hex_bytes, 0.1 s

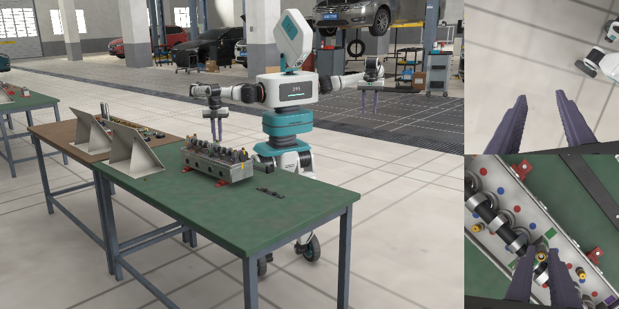R -106 577 2085, 1 100 1, 99 -1 -17, 19. L 717 491 2185, 0 100 0, -91 0 42, 44. Base. Camera 763, -1 30 95, 100 5 0

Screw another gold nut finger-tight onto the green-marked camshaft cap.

800800800800800800FFF800800800800800800A87800800800
